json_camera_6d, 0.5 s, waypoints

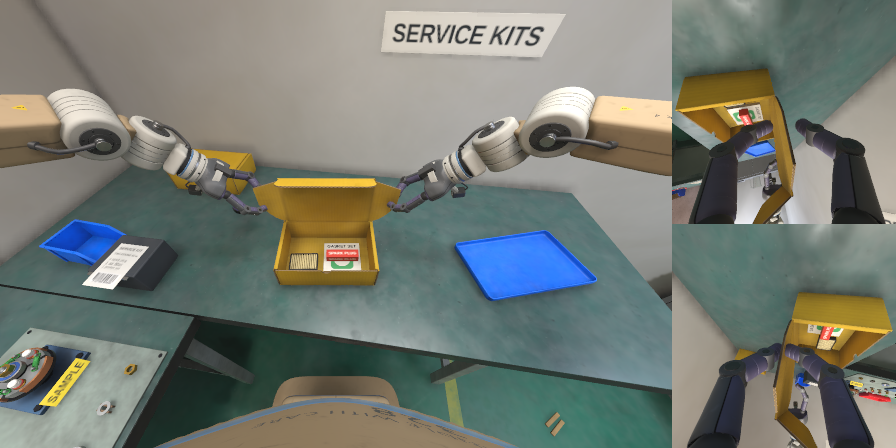R 139 -56 552, -59 33 74, -13 86 -49, 0, tips 0 -7 145, 0 7 146. L -183 -59 555, 60 33 72, -9 -87 48, 26, tips 0 22 146, 0 -21 146. Base. Head 0 48. Camera 1333, 0 -66 -75
{"right": {"position": [0.139, -0.056, 0.552], "rotation": [0.794, 0.389, 0.468, -0.133, 0.862, -0.490], "gripper": 0.000, "thumb": [0.000, -0.007, 0.145], "index": [0.000, 0.007, 0.146]}, "left": {"position": [-0.183, -0.059, 0.555], "rotation": [-0.792, 0.357, 0.495, -0.093, -0.872, 0.480], "gripper": 0.026, "thumb": [0.000, 0.022, 0.146], "index": [0.000, -0.021, 0.146]}, "base": [0.000, 0.000, 0.000], "head": [-0.002, 0.839]}

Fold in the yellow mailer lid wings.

{"right": {"position": [0.139, -0.056, 0.552], "rotation": [0.793, 0.389, 0.468, -0.134, 0.862, -0.489], "gripper": 0.000, "thumb": [0.000, 0.008, 0.137], "index": [0.000, -0.017, 0.132]}, "left": {"position": [-0.182, -0.060, 0.554], "rotation": [-0.792, 0.358, 0.495, -0.094, -0.873, 0.479], "gripper": 0.024, "thumb": [0.000, 0.020, 0.146], "index": [0.000, -0.019, 0.146]}, "base": [0.000, 0.000, 0.000], "head": [-0.002, 0.839]}
